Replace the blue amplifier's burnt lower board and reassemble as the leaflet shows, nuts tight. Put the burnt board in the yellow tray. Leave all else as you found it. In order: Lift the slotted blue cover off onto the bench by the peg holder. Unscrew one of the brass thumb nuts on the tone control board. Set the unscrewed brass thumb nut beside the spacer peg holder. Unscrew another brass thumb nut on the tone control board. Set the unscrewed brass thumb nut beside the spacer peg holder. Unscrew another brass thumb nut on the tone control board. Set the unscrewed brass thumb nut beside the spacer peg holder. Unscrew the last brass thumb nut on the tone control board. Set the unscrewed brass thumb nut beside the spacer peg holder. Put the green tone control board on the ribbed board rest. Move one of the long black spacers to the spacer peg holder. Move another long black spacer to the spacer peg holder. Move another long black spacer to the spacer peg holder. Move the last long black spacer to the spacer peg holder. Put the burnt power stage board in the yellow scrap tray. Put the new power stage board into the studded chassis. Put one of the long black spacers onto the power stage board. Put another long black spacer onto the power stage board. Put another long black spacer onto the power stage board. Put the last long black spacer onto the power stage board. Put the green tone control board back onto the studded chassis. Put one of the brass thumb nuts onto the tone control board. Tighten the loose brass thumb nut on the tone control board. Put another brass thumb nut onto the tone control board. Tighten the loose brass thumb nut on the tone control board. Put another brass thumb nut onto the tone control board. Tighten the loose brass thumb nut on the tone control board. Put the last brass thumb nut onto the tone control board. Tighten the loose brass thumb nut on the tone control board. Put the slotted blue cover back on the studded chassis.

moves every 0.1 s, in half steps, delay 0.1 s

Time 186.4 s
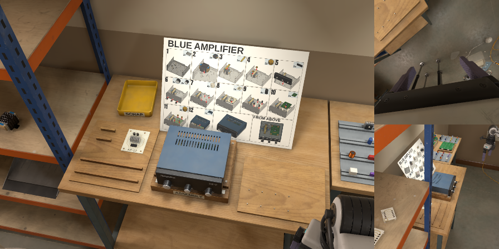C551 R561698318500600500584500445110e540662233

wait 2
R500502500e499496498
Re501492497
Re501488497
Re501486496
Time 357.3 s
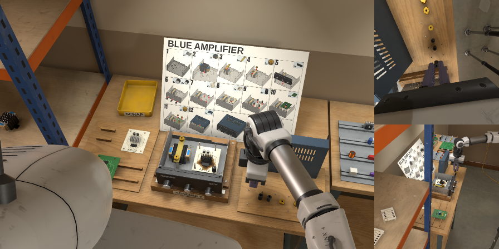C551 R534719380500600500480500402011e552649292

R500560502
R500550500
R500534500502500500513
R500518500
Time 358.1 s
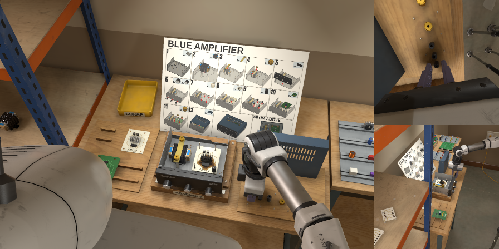C551 R535734380500600500480500402024e553656293

R500482500
R498462500
R496444502e498478496
R490434503
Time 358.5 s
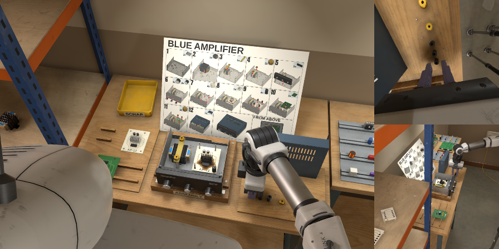C551 R534730380500600500480500402024e553654293

R475438513
R457448522498500500500
R436458535
R423470546
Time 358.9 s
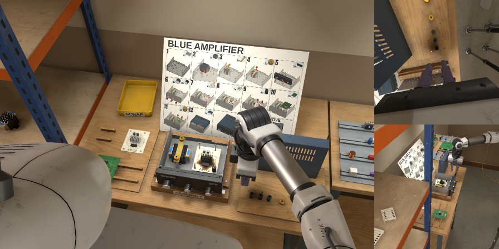C551 R527715383500600500480500402024e552648296

R423486550
R431496548
R450500537
R467502524
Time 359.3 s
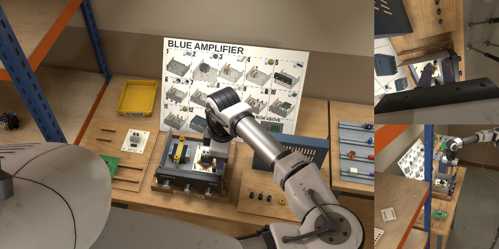C551 R513713393500600500480500402024e551645312

R483502511
R496500504
hold
hold
R500514500
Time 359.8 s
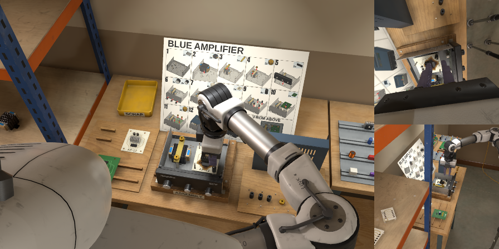C551 R509713396500600500480500402024e550645317

R502530500
R502540500
R500542500
R500534500
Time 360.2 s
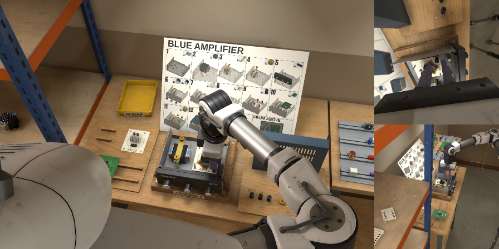C551 R509719396500600500480500402024e551647317

R500524500
R500516500
R500510500
hold
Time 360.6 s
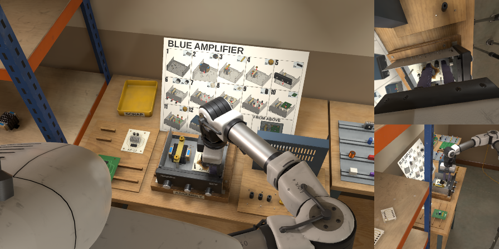C551 R509724396500600500480500402024e551650318

hold
R500500500500500500484
hold
hold
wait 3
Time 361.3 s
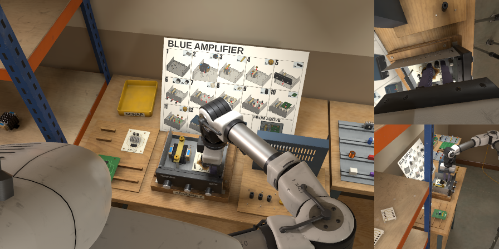C551 R509725396500600500480500402013e551651318

hold
hold
R500486500500500500497
R500470500500500500497
R500454500500500500497
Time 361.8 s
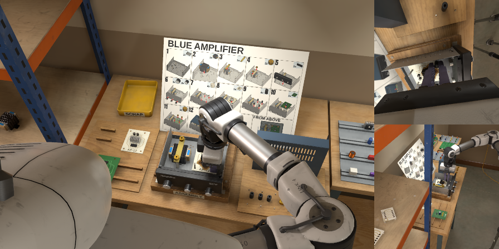C551 R509724396500600500480500402011e551650318

R500444498500500500504
R506446494
R515456489
R531470478
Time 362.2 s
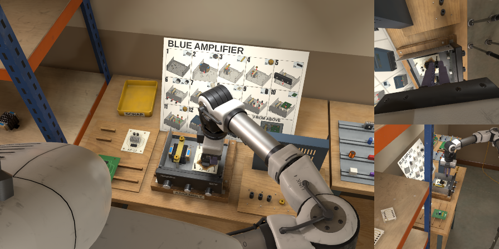C551 R509714396500600500480500402011e550644316

R546484464
R561494453
R567500450
R558510457
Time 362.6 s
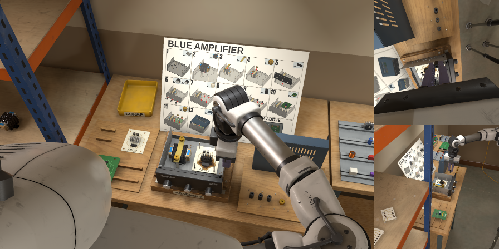C551 R519708388500600500480500402011e551643304

R542522468
R523538481
R510552493
R504560498
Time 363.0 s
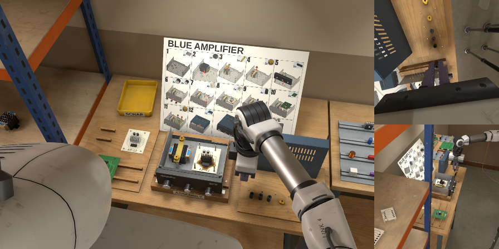C551 R528713381499600500480500402011e552646294

R502560500
R500560500
R500558500
R500546500
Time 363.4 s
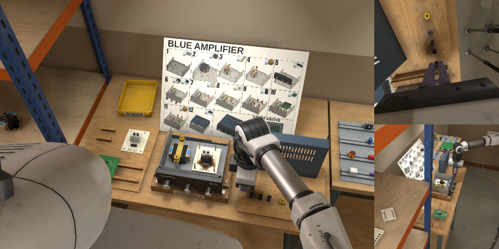C551 R529726381500600500480500402011e553652295

R500532500500500500513e502522502
R500516500e502516498
hold
R500500500
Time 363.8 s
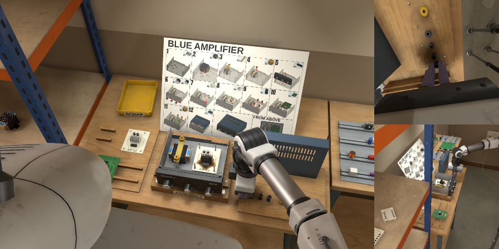C551 R529734381499600500480500402011e553657296

hold
hold
R500500500
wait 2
R500482500
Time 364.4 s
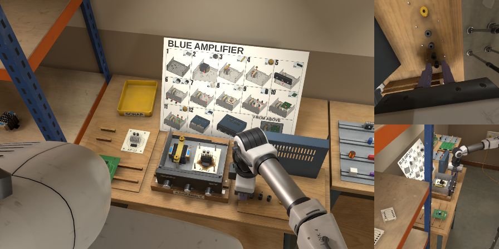C551 R529734381500600500480500402024e553657296

R500462500
R498440502
R494428508500500500540
R485430521500500500540
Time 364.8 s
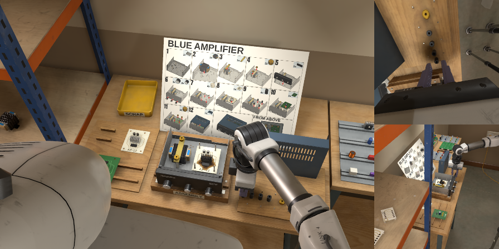C551 R529726381500600500480500402024e553653295

R474440535500500500540
R459456546500500500540
R445472555500500500540
R430486562500500500540
